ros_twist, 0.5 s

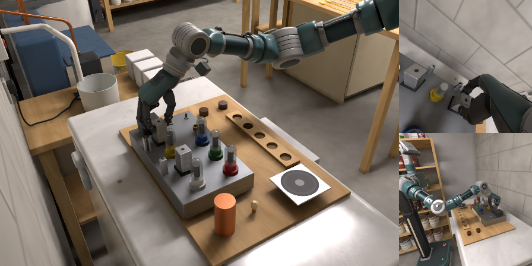R 716 -247 116, 3 1 -100, 99 12 3, 23, tips 14 28 124, 24 65 126, 12 66 125, -10 43 56, -22 41 51. Base. Camera 854 516 652, -25 -76 -60, -94 34 -4

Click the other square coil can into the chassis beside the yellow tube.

twist: {linear: {x: 0.016, y: 0.000, z: 0.046}, angular: {x: 0.02, y: -0.06, z: -0.01}}
gripper: {position: 0.008}
thumb: {thumb_x: 0.000, thumb_y: 0.000, thumb_z: 0.000}
index: {index_x: 0.000, index_y: 0.002, index_z: 0.002}
middle: {middle_x: 0.002, middle_y: 0.002, middle_z: 0.002}
ring: {ring_x: 0.000, ring_y: 0.000, ring_z: 0.000}
little: {little_x: 0.000, little_y: 0.000, little_z: 0.000}
cmd_vel: {linear: {x: 0.000, y: 0.000}, angular: {z: 0.000}}
